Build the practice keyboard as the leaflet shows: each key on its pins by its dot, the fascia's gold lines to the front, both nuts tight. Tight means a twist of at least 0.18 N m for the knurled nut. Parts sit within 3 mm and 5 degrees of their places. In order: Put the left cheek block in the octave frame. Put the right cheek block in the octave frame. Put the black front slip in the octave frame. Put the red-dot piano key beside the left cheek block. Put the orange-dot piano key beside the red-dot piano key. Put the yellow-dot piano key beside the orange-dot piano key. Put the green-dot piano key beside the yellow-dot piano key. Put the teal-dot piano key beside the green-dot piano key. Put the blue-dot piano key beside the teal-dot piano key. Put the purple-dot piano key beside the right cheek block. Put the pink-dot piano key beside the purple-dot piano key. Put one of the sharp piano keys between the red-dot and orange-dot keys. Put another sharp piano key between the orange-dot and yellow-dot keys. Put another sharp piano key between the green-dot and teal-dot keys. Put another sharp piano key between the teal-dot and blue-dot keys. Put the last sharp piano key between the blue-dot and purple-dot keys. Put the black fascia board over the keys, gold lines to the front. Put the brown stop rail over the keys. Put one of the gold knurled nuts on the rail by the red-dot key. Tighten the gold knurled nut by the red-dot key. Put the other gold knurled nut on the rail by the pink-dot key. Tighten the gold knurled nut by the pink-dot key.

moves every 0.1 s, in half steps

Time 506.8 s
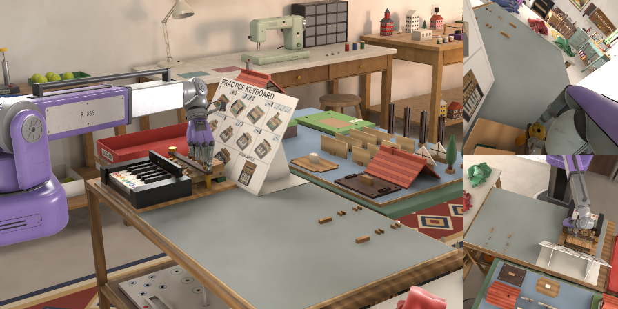C518 R476652691500600500520500402003t515530622i515565623m507533570r492529565l483531557e454600696

R500496497500500500500t502512496i502488497r500500499l500500501
Rt500501500i500499500r500500499l500500501
Rt500499500i500501500r499500500l501500500
Rr499500500l501500500
Rt500500499i500501500r500500499
Rt500500499r500500499
Rt500496499i499504500
Rt501494500i500505500m500500506r500500504l500499504
Rm500501506r500502509l500500508
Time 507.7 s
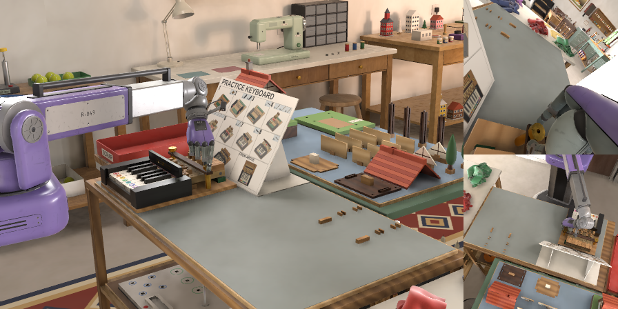C518 R476652691500600500520500402011t514525621i515569623m507533571r492528565l483530557e454599696

Rt501498501m500502508l500500507
Rm500501504r500501505l500502509
Rm500500507r499501503
Rm499501506r499501503l500502505
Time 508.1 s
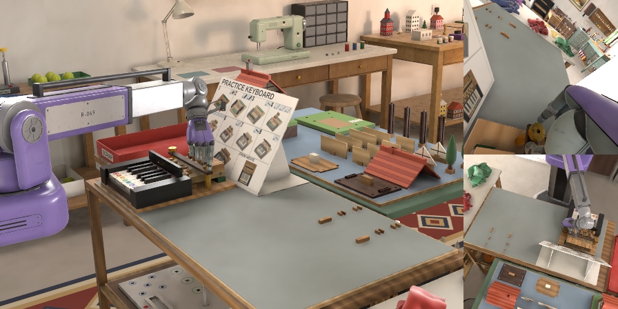C518 R476652691500600500520500402015t515523622i515571623m507534579r492530575l482531567e454599696

Rm499502507r499501503
Rm500501503l500501502
Rm500501503r500500501l500501502
hold
Rm500501501
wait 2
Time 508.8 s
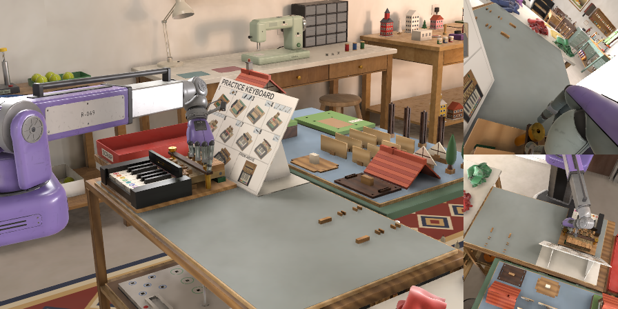C518 R476652691500600500520500402016t515523622i515572623m506536587r491531578l482533570e454599696

hold
hold
R501498498500480500500
R501494498500436500500
R498492499503402500500
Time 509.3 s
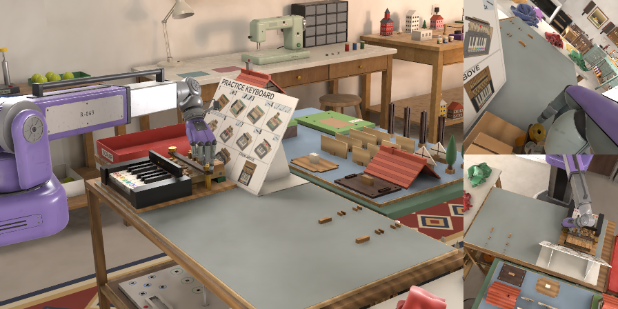C518 R477652691499600500548500412016t515523622i515572623m506536587r491531578l482533570e450599694

R497494497501390498500
R498496496501388498500
R498498496501386498500
R500498497501388498500
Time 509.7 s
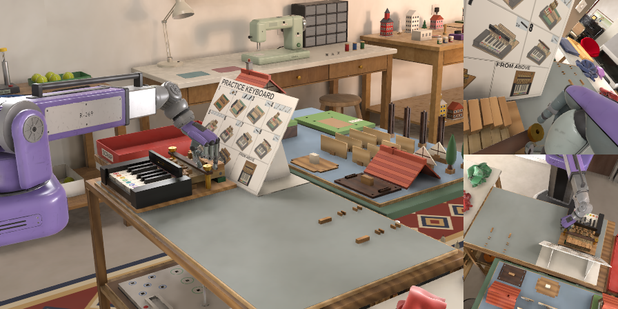C518 R477652691499600499594501466016t515523622i515572623m506536587r491531578l482533570e437598675

R500498497503386500500
R500496497503388500500
R498496496504390498500
R500498497504394498500
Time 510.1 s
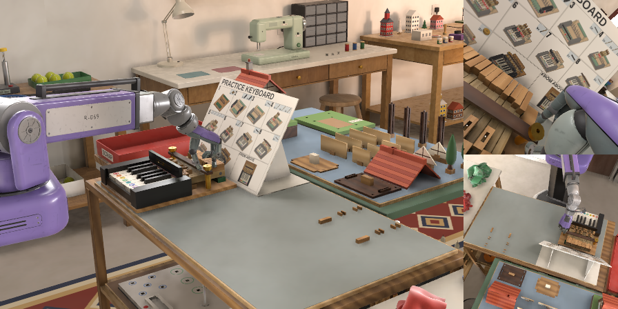C518 R476652691500600498584501554016t515523622i515572623m506536587r491531578l482533570e439598655

R503498497504396501500
R503496497504396501500
R503496497504394501500
R501498498503392503500
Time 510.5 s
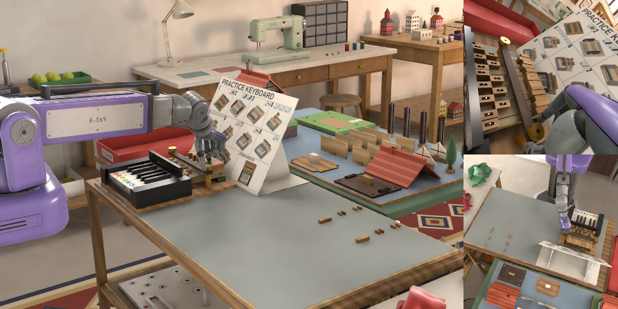C518 R476652691500600499522501598016t515523622i515572623m506536587r491531578l482533570e453598646

R503498500503386503500
R503496500503386503500
R501496498502388501500
R501496498500388503500
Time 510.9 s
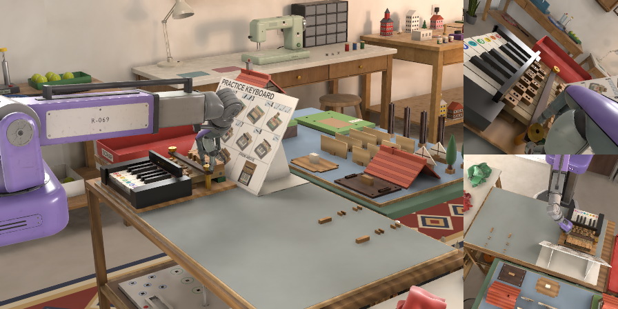C518 R476652691501600500451501587016t515523622i515572623m506536587r491531578l482533570e473598652

R501496498500388503500
R501498498500388503500
R500502497499388502500
R501504498499398502500t500503500i500494500
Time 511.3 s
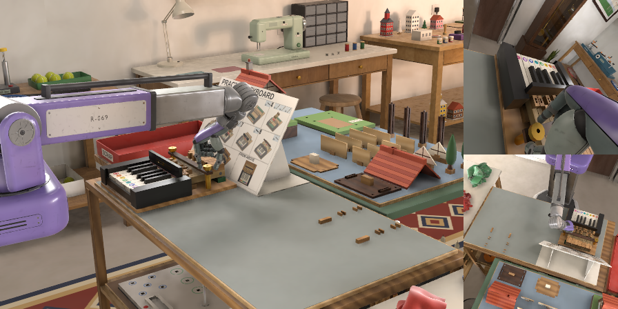C518 R476652691501600501401501514016t515523622i515571623m506536587r491531578l482533570e485599670

R500500500497438503500t500506500i501491499
R500498497496478502500
Rt500505500i500499500
R500498497500500500500t500505500i500501500
